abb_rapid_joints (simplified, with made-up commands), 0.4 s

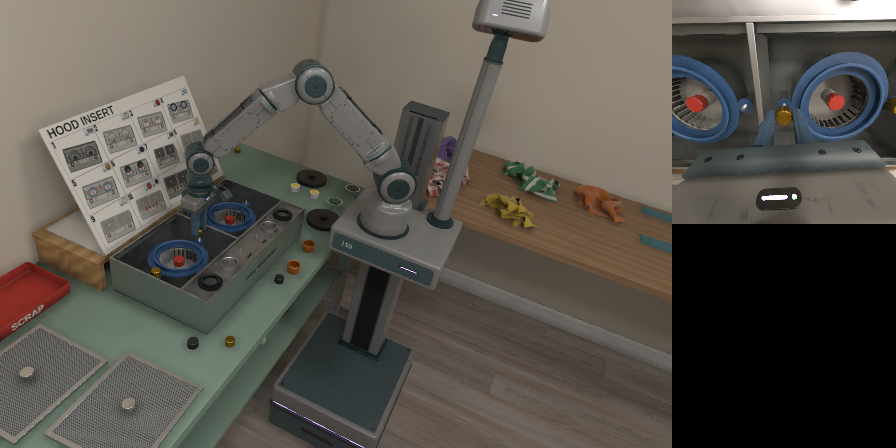R joints 60 41 9 94 -8 45 -142, 389 -443 959, 0 1 -100, 100 8 0, 24. Torso joints 592. Base. Camera 1362 277 1834, -79 -26 -56, -41 90 16
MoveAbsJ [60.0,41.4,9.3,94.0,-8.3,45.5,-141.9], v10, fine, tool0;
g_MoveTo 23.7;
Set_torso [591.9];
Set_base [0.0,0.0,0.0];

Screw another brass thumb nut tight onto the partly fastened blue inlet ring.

MoveAbsJ [59.8,42.1,9.2,94.5,-8.5,44.3,-141.6], v30, fine, tool0;
g_MoveTo 0.0;
